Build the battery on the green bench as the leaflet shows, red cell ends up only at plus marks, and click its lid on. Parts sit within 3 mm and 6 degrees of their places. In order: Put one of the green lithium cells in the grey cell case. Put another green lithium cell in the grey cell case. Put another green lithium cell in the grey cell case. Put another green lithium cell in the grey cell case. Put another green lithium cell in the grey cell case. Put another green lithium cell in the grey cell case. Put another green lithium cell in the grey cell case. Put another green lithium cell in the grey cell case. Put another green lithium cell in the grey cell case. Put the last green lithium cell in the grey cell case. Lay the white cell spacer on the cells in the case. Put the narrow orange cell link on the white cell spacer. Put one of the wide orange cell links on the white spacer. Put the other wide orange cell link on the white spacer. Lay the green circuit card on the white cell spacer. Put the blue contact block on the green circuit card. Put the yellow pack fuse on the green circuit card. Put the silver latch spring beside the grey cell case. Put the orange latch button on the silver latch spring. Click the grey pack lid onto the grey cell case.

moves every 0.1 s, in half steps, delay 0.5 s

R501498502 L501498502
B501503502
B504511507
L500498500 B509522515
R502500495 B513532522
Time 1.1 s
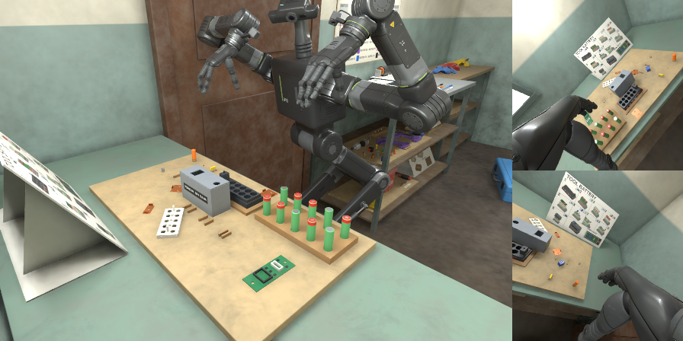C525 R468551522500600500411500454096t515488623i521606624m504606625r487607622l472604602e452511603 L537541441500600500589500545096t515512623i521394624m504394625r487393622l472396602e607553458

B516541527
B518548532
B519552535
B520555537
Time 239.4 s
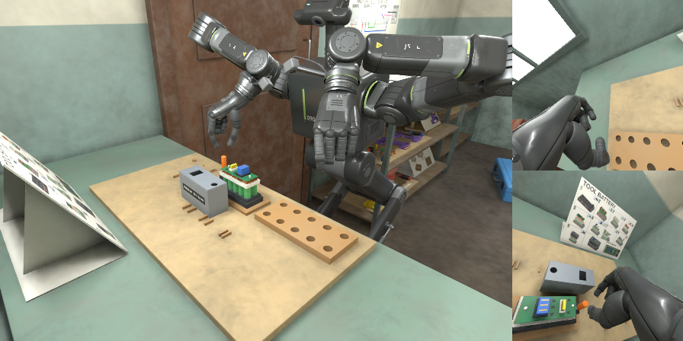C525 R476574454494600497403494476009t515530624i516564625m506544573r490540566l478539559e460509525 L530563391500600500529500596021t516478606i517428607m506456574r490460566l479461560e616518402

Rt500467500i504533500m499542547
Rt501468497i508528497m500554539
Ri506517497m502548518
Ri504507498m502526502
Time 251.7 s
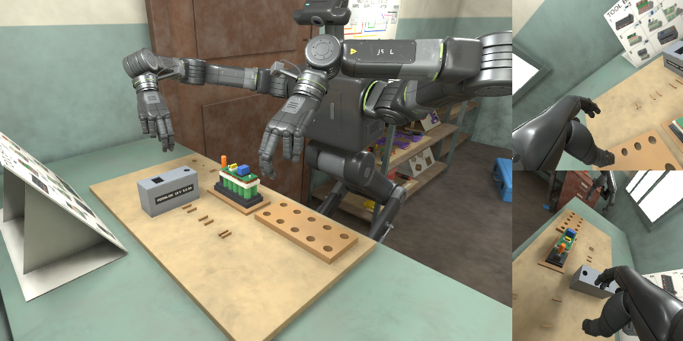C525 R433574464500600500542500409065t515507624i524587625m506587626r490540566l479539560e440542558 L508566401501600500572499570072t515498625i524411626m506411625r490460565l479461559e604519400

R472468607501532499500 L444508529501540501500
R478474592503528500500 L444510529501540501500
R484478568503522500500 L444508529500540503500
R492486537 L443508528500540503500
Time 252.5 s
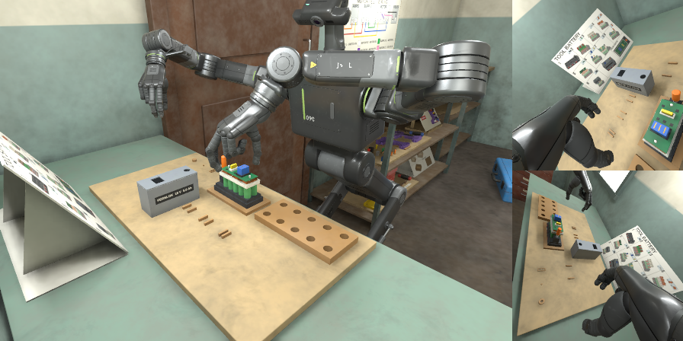C525 R421563506500600500498500400065t515507624i524587625m506587626r490540566l479539560e450543595 L484570414500600500598500520071t515496624i524411626m506411625r490460566l478461559e585523399

L444508529500540503500e432532515
L444508529500540503500e427532521
L444508529500542500500
L444508529500542500500
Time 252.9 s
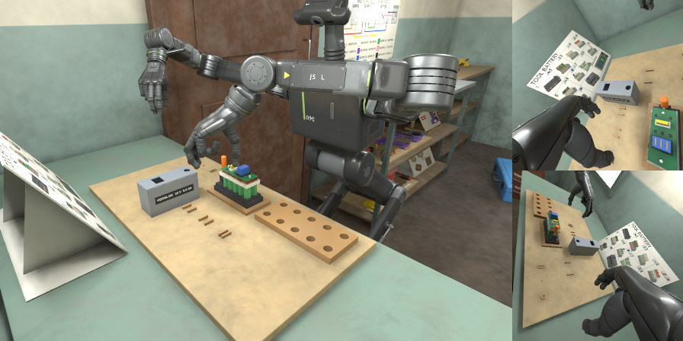C525 R421563507500600500497500400065t515507624i524587625m506587626r490540566l479539560e450544596 L472572419501600500600499492071t515497624i524411626m506410625r490460566l478461559e573527401

L444508529500540500500
L443508528500540503500
L443508528500540503500
L448510528499538501500
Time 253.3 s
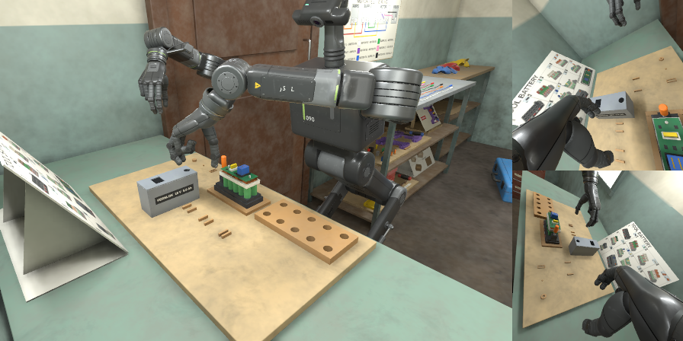C525 R421563507500600500497500400065t515507624i524587625m506587626r490540566l479539560e450544596 L461574425500600500595500467071t515497624i524411626m506410625r490460566l478461559e562532403

L458514523500534500500
L475528515500522500500
L489536509
L499526501499502501500
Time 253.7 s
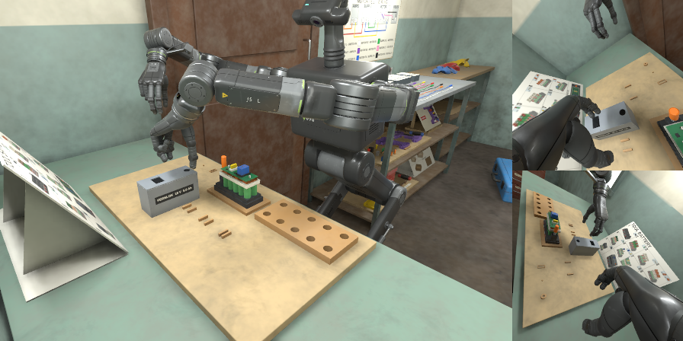C525 R421563507500600500497500400065t515507624i524587625m506587626r490540566l479539560e450544596 L448576431500600501579500439071t515497624i524410626m506410625r490460566l478461559e542540415

hold
hold
hold
hold
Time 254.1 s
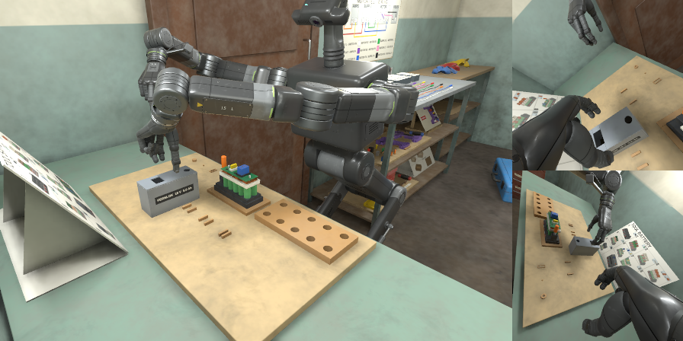C525 R421563507500600500497500400065t515507624i524587625m506587626r490540566l479539560e450544596 L441582435501600501568500427071t515497624i524410626m506410625r490460566l478461559e530544427

hold
R504496499 L504496499
R506496497 L507496498
hold
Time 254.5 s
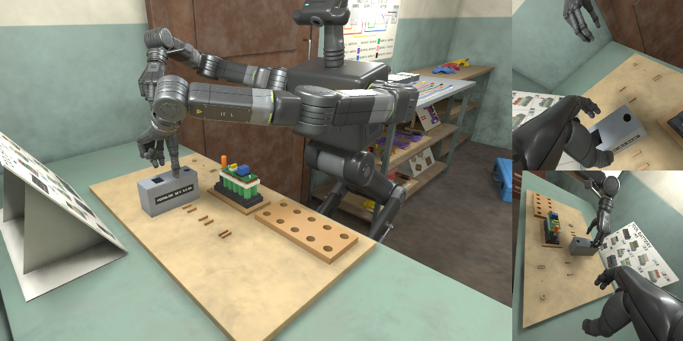C525 R421563507500600500497500400065t515507624i524587625m506587626r490540566l479539560e450544596 L441583435500600501568500427071t515497624i524410626m506410625r490460566l478461559e530545427

hold
hold
hold
hold
hold
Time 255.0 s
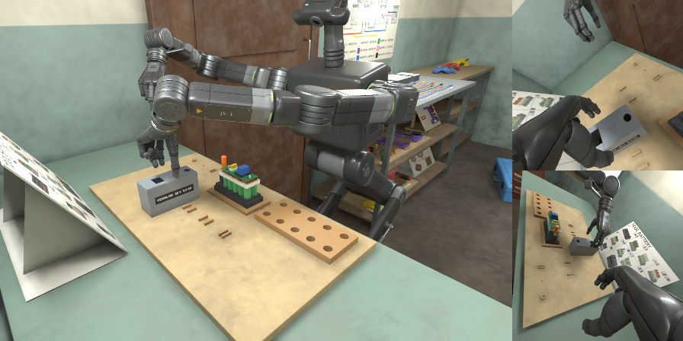C525 R421563507500600500497500400065t515507624i524587625m506587626r490540566l479539560e450544596 L441583435500600501568500427071t515497624i524410626m506410625r490460566l478461559e531544427

hold
L500520503
L499542504
L500552506
L501544501e499518499
L503524500e499508501
hold
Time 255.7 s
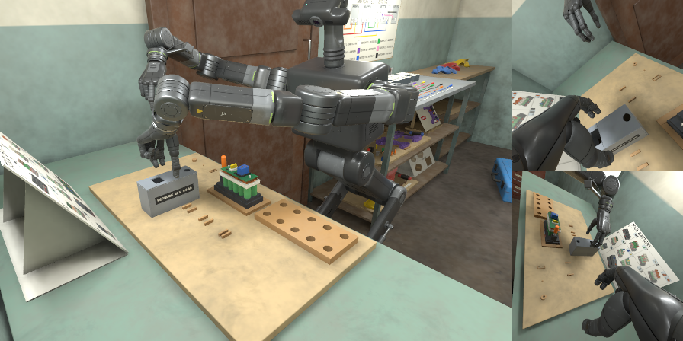C525 R421562507500600500497500400065t515507624i524587625m506587626r490540566l479539560e450544596 L441583435500600501568500427071t515497624i524410626m506410625r490460566l478461559e531545427

L504498501
Lt500496500i500502500m500503500
Lt500493500i500504500m500505500
Li500504500
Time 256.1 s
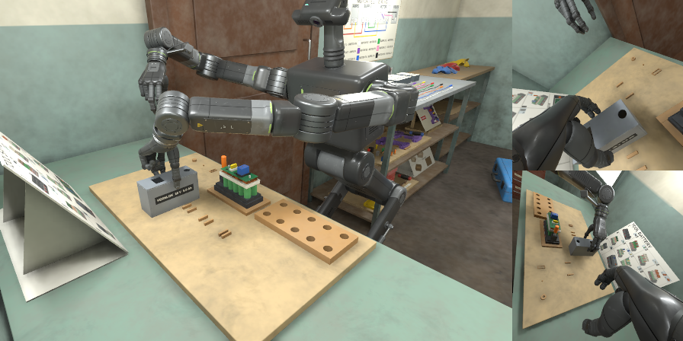C525 R421563507500600500497500400065t515507624i524587625m506587626r490540566l479539560e450544596 L440592436500600501568500427071t515497624i524410626m506410625r490460566l478461559e531549426

Lt500494500i500504500m500505500
Lt500495500i500504500m500505500
Lt500496500i500505500m500505500
Lt500501500i500505500m500501500
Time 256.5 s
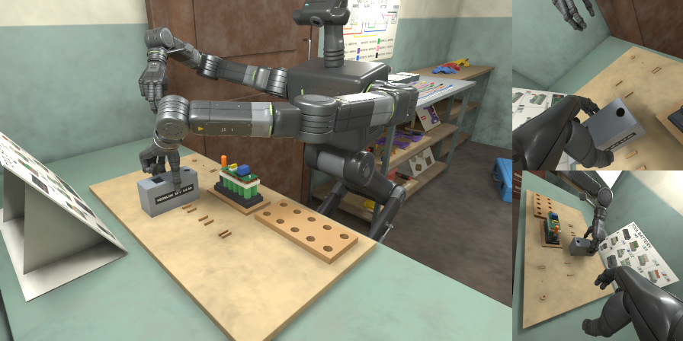C525 R421562507500600500497500400065t515507624i524587625m506587626r490540566l479539560e450544596 L440594435500600501568500427068t515495624i524411626m506412625r490460566l478461559e531549426

Li500505500
Lt500488500m500505499r500500499l501500499
Lt501474497i499509499m500511498r500500497l501500497
Lt502465492i499513498m500515496
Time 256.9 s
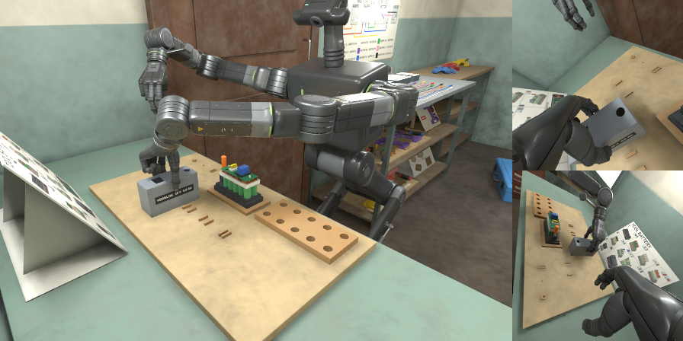C525 R421563507500600500497500400065t515507624i524587625m506587626r490540566l479539560e450544596 L440594435500600501568500427057t515489624i524416626m506417625r490460566l478461559e531549426

Lt502468493i498515498m500516496r500500497
Lt503467492i498517497m500518495r500500497l501499498
Ll501499498
Lr500500497l501499498
Lr500500497l500500498
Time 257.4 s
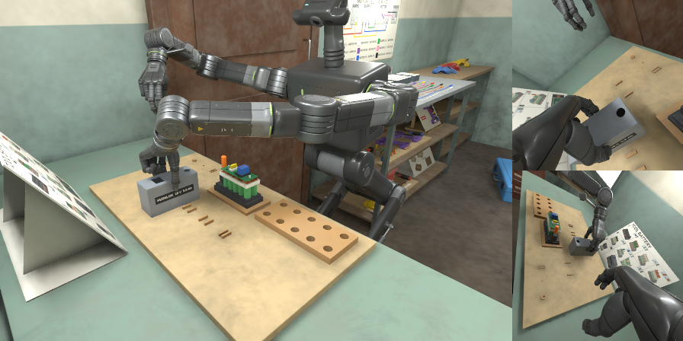C525 R421562507500600500497500400065t515507624i524587625m506587626r490540566l479539560e450544596 L440594435500600501568500427053t515487625i524419626m506419625r490460564l479461558e531549426

L506478500
L507446501m499517496r500499498l500500498
L514416503
L528402505500498500500
L537414505500488500500t502467492m500517496r499499499l500499499e540448464
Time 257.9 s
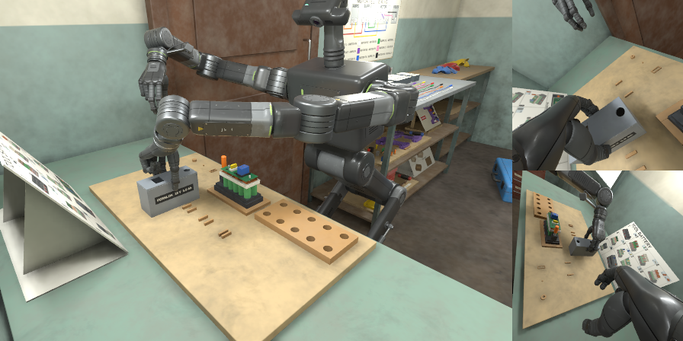C525 R421563507500600500497500400065t515507624i524587625m506587626r490540566l479539560e450544596 L440594435500600501568500427052t515486625i523419625m506419625r490460560l479460555e531549426

L535442504500472500500e551458452
L533468504500462500500e554470452
L530476504500460500500i499516498r500499499l500499499e547470462
L531476505500460500500
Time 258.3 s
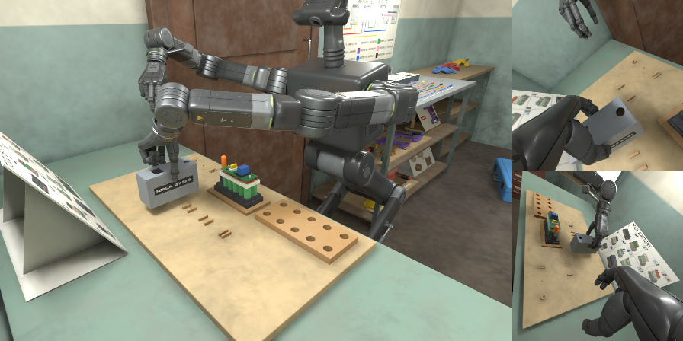C525 R421563507500600500497500400065t515507624i524587625m506587626r490540566l479539560e450544596 L442582436500600500568500427052t516486625i523419625m505419625r490459558l479460552e533543424

L533478506503460500500
L535480506503460500500
L540482505500458500500
L541482506500458500500e545446493
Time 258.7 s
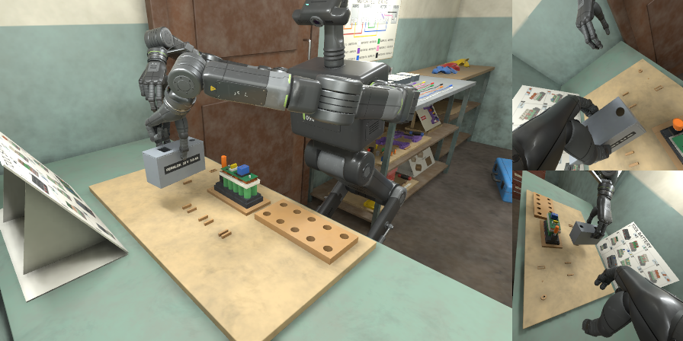C525 R421562507500600500497500400065t515507624i524587625m506587626r490540566l479539560e450544596 L448572437500600500581500441052t515486625i523419625m506419625r490459557l478459552e544535415

L541484506500458500500e542446499
Re501498499 L541486506500460500500
L541486506500460500500
L543484508500458500500
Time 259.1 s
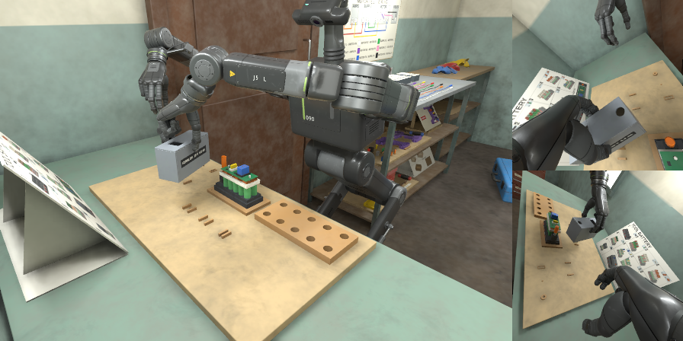C525 R421563507500600500497500400065t515507624i524587625m506587626r490540566l479539560e450544596 L453569438500600501593500463052t515486625i523419625m506419625r490458556l478458551e551529411

L544486506501458499500
L543486505501460499500
L543484505500460500500
L541486506500458500500
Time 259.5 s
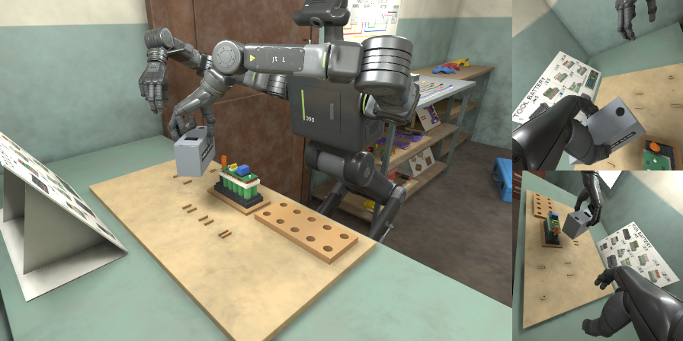C525 R421562507500600500497500400065t515507624i524587625m506587626r490540566l479539560e450543596 L462566439500600500600500494052t515486625i523419625m506419625r490458556l478458551e562516410

L543484508500458500500
L543486508500460500500e513460529
L543486508500460500500t501467491r500499500
L540488505500460500500
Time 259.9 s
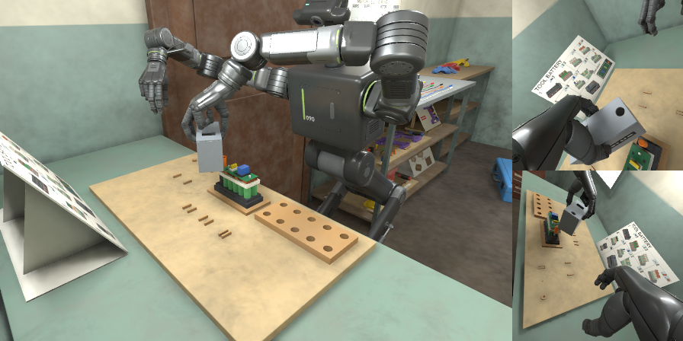C525 R421563507500600500497500400065t515507624i524587625m506587626r490540566l479539560e450543596 L469564440500600501598500520052t515486625i523419626m506419625r490458556l478458551e566510412

L534492505500464500500
L524506504500472497500
L517524502
L511528503500496500500
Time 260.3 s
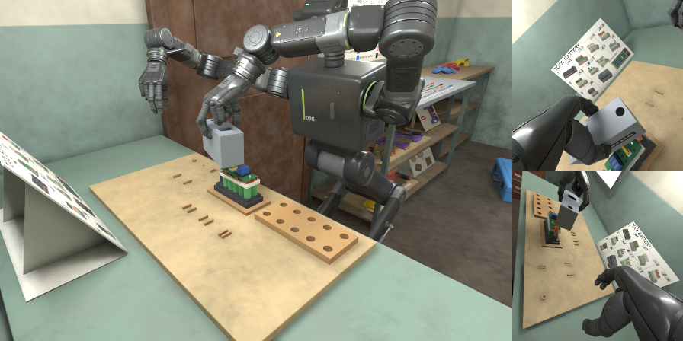C525 R421563507500600500497500400065t515507624i524587625m506587626r490540566l479539560e450544596 L478561441499600500587501550052t515486625i523419625m506419625r490458556l478458551e571500418

hold
L504502501500500500500
L503496500
hold
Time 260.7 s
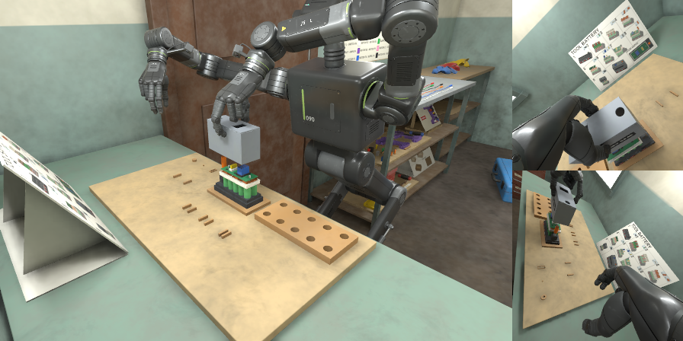C525 R421562507500600500497500400065t515507624i524587625m506587626r490540566l479539560e450544595 L484561442500600500573500568052t515486624i523419626m506419625r490457556l478458551e571497421

hold
hold
hold
hold
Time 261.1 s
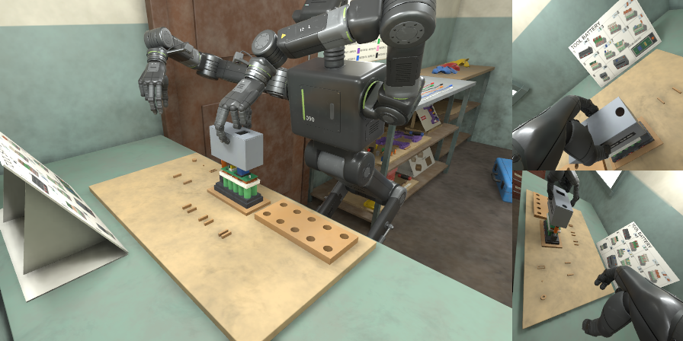C525 R421562507500600500497500400065t515507624i524587625m506587626r490540566l479539560e450544595 L485565443500600500573500569052t515486624i523419626m506419625r490457556l478458551e571497421

L504514501499500504500
L506530503497498506500e493500502
L507544504499498504500e487504502
L506548503499500504500e484508499
L507554501499500504500
L507552501497500506500
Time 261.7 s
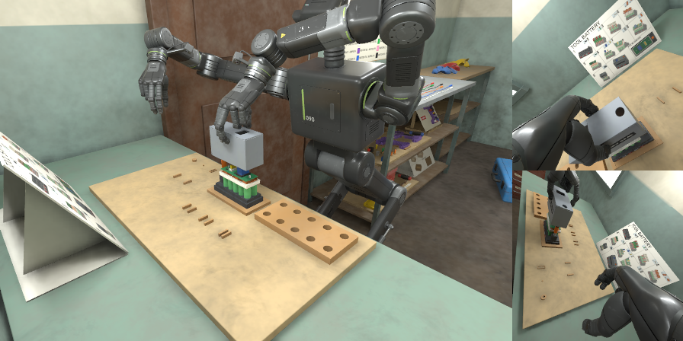C525 R421562507500600500497500400065t515507624i524587625m506587626r490540566l479539560e450544596 L485565443500600500573500569052t515486624i523419626m506419625r490457556l478458551e571497421

L507548501
L507540501499500504500
L504524501
L504508501
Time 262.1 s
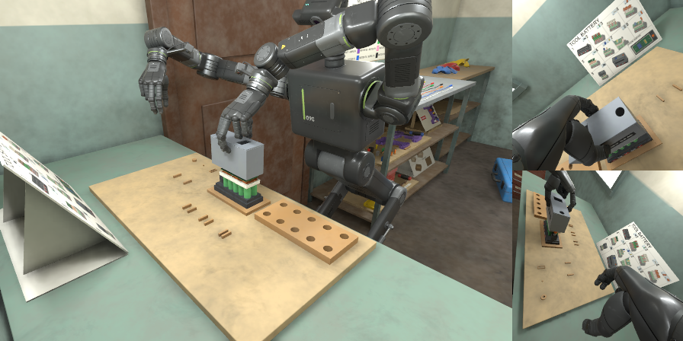C525 R421563507500600500497500400065t515507624i524587625m506587626r490540566l479539560e450543596 L485574443496600499572503569052t515486624i523419626m506419625r490457556l478458551e568499420

hold
hold
hold
L503498500
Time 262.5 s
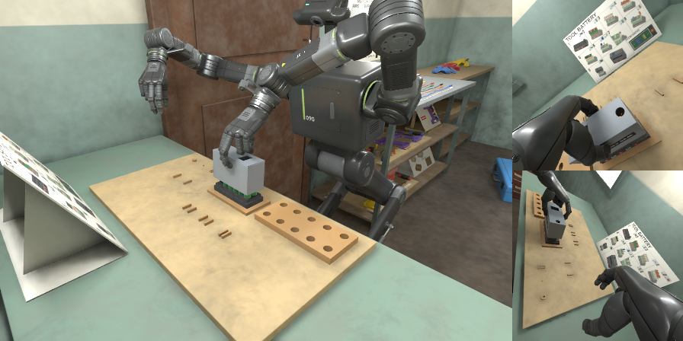C525 R421563507500600500497500400065t515507624i524587625m506587626r490540566l479539560e450543596 L486584443493600498572506569052t515486624i523419626m506419625r490457556l478458551e565502419

L501500499
L503504500499500499500
L503506500
L500506500
L499502499
L497500497503500497500
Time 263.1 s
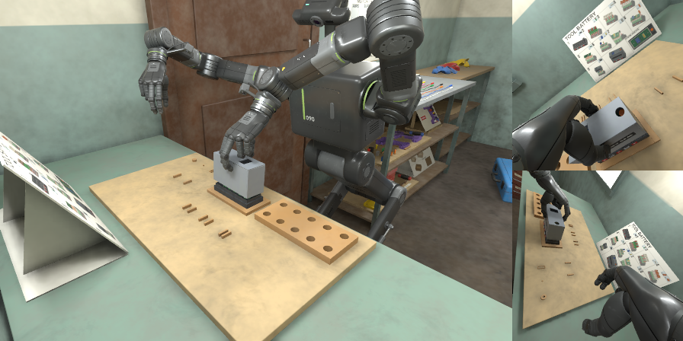C525 R421562507500600500497500400065t515507624i524587625m506587626r490540566l479539560e450543596 L486584443493600498572507569052t515486624i523419626m506419625r490457556l478458551e565502419

L494500494505500491500e493502504
L496504496505500491500
L499506499
L503504500
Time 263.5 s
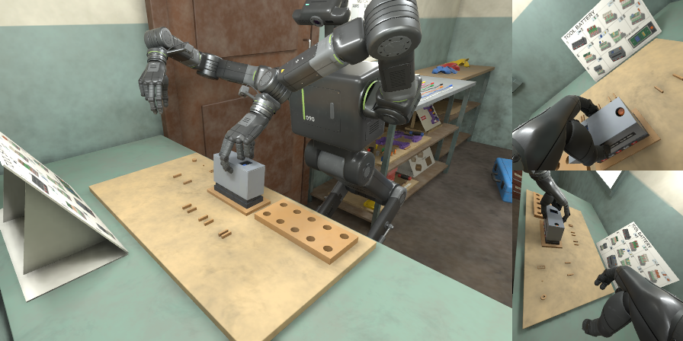C525 R421563507500600500497500400065t515507624i524587625m506587626r490540566l479539560e450543596 L486586443494600497572506569052t515486624i523419626m506419625r490457556l478458551e564503419

hold
Lt503468492
L503498500
hold
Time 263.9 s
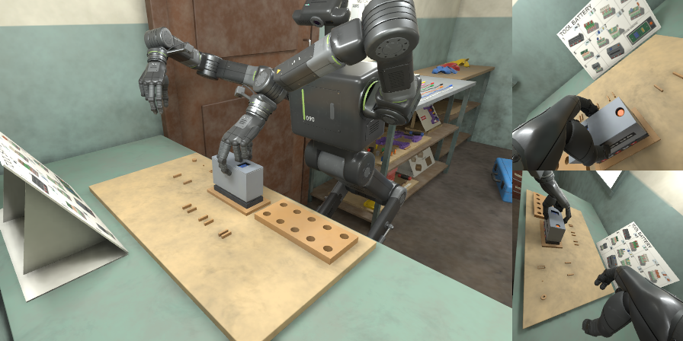C525 R421563507500600500497500400065t515507624i524587625m506587626r490540566l479539560e450544595 L485587443499600500572501569052t514486624i523419626m506419625r490457556l478458551e562504419

hold
hold
L503502500
L503506500
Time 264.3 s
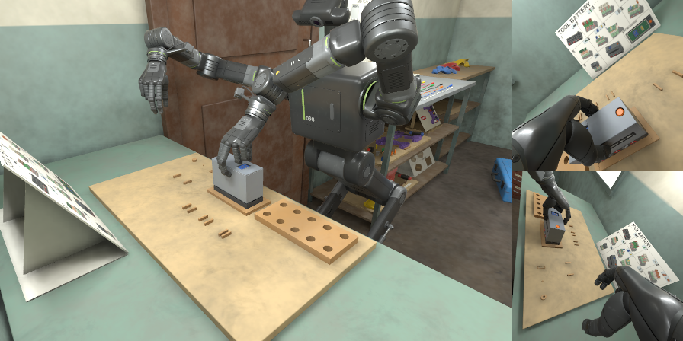C525 R421562507500600500497500400065t515507624i524587625m506587626r490540566l479539560e450544595 L485587443499600500572501569052t515486624i523419626m506419625r490457556l478458551e562504419

L503508500
L503512500
L503516500
L503518500
L506520500
hold
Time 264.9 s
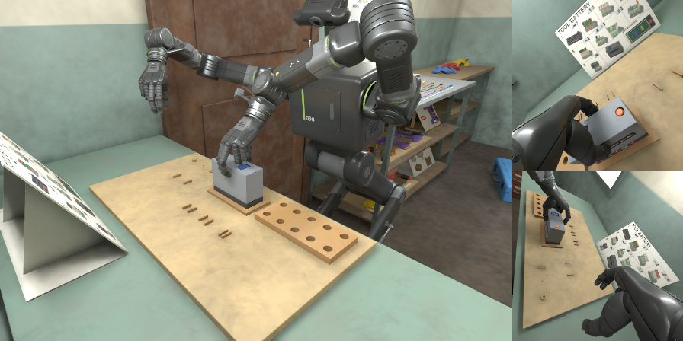C525 R421562507500600500497500400065t515507624i524587625m506587626r490540566l479539560e450544596 L485588443499600500572501569052t515486624i523419626m506419625r490457556l478458551e562504419

hold
L503510500
L503502500
L503496500
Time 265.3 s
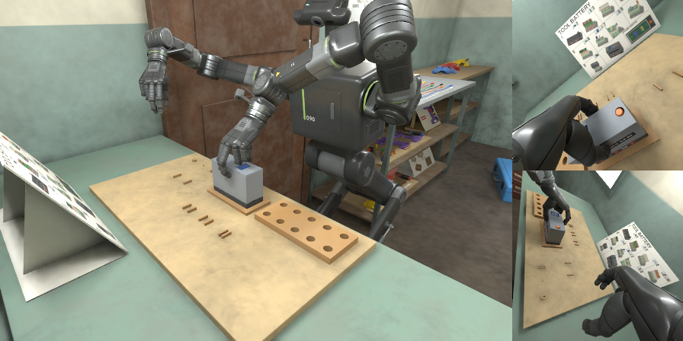C525 R422562507500600500497500400065t515507624i524587625m506587626r490540566l479539560e450544595 L485588443498600500572502569052t514486624i523420625m506419625r490457556l478458551e562505419

L504490501
L504490501
L504490501
hold
hold
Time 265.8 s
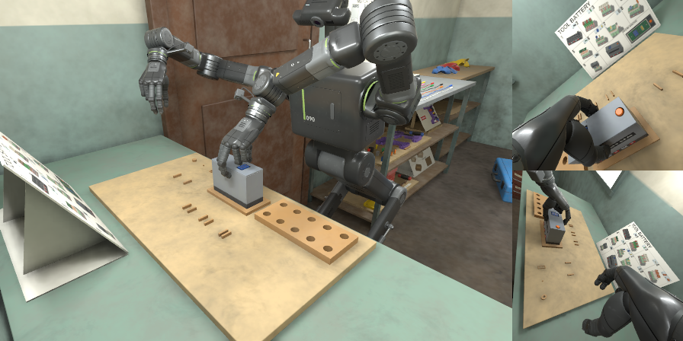C525 R421563507500600500497500400065t515507624i524587625m506587626r490540566l479539560e450544595 L485588443499600500572501569052t515486624i523419625m506419625r490457556l478458551e562505419

hold
hold
L503498500
hold
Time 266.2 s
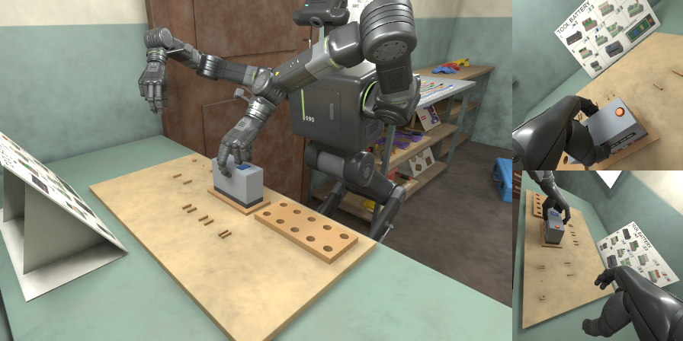C525 R421563507500600500497500400065t515507624i524587625m506587626r490540566l479539560e450544596 L485588443499600500572501569052t515486624i523419626m506419625r490457556l478458551e562504419

hold
hold
L503498500
hold
hold
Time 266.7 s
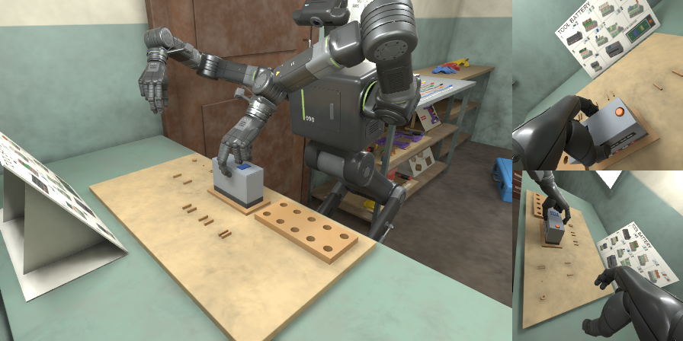C525 R421562507500600500497500400065t515507624i524587625m506587626r490540566l479539560e450544596 L485588443499600500572501569052t515486624i523419626m506419625r490457556l478458551e562504419

hold
Lt502469493m500516496
Lt501485498i500507499m500508498
Lt500501500i500499500m500500501
Lm500499500
Lt500501500i500498500m500498500
Lt500501500i500498500m500498500
Lt500503500i500497500m500497500
Lt500507500i500494500m500494500r500502504l500501501
Lt500505500i500496500m500496500r500501504l501502505
Lt500502500i500499500m500499500r500503504l500502504
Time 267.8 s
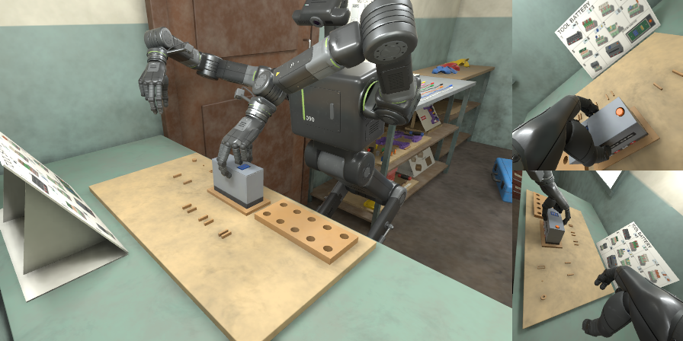C525 R421563507500600500497500400065t515507624i524587625m506587626r490540566l479539560e450544596 L485588443499600500572501569058t515489624i524417626m506417626r490457556l478458551e562504419

Lr500501505l501501506
L503474500r500501505
L503438500i500499500m501500500l501501504
L515420481t500506500i500494500m501494500r500500502l500500502
L540430455t500512500i500488500m500488500r500500501l500500501e573480482
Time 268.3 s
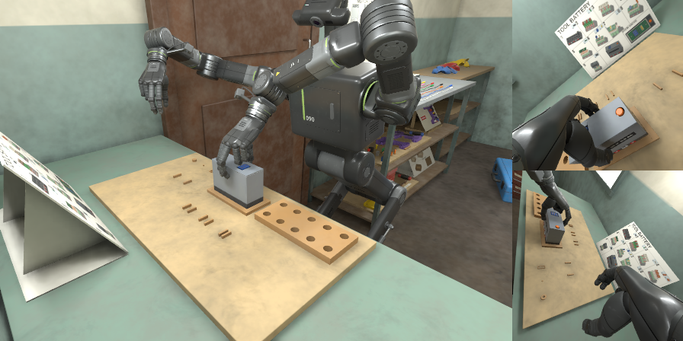C525 R421563507500600500497500400065t515507624i524587625m506587626r490540566l479539560e450544595 L485588443499600500572501569067t515494624i524412626m506412626r490459560l478460554e562505419

L561450431r500500501e594492468
L571466418e603506463
L575474414e605518460
L575474414e605540454
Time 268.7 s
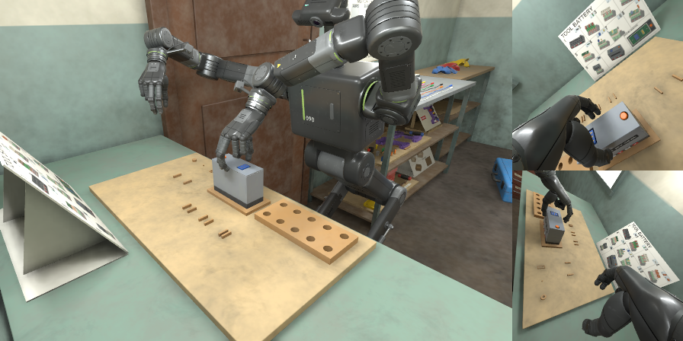C525 R421563507500600500497500400065t515507624i524587625m506587626r490540566l479539560e450544595 L485581443499600500572501569066t515494624i524412626m506413626r490460565l479461559e564503419

L575474417e601554456
L573478415e597552468
L565478424e587542481
L557482438e569546483
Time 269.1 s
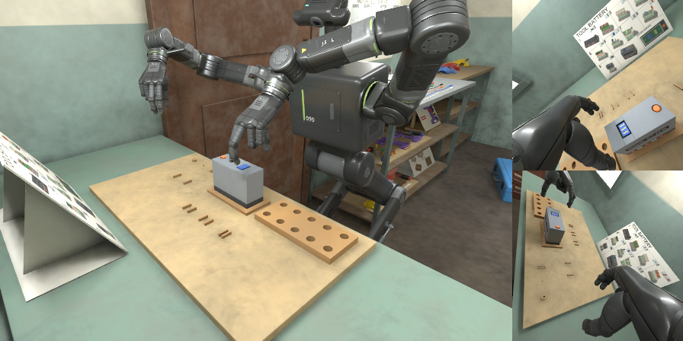C525 R421562507500600500497500400065t515507624i524587625m506587626r490540566l479539560e450544595 L498571426498600500572501569090t515506624i524401626m506401626r490460566l479461559e588502411

L537488461e542540485
L518494481
hold
hold
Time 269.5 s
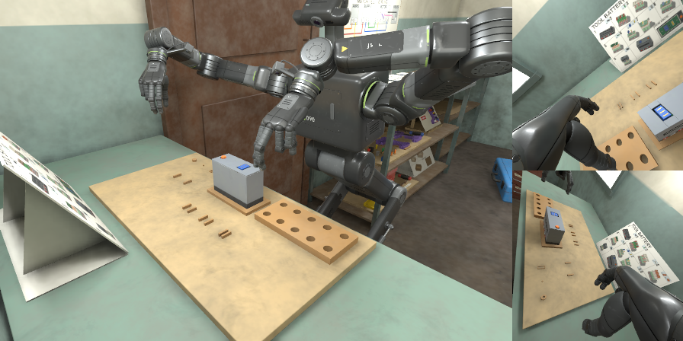C525 R421562507500600500497500400065t515507624i524587625m506587626r490540566l479539560e450544596 L511567412498600500572501569090t515506624i524401626m506401626r490460566l479461559e603510405

hold
hold
L503498500
hold
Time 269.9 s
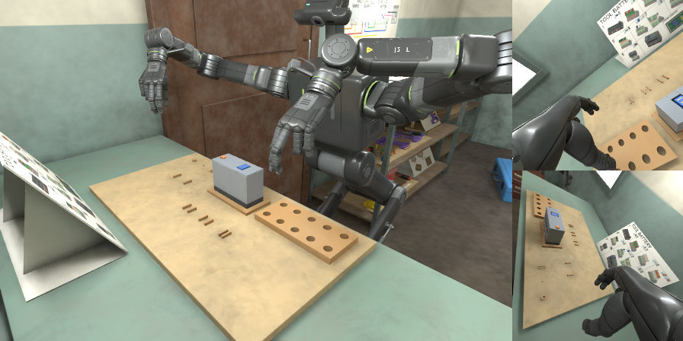C525 R421562507500600500497500400065t515507624i524587625m506587626r490540566l479539560e450543596 L517565404499600500572501569090t515506624i524401626m506401626r490460566l479461559e613517402

hold
hold
hold
hold
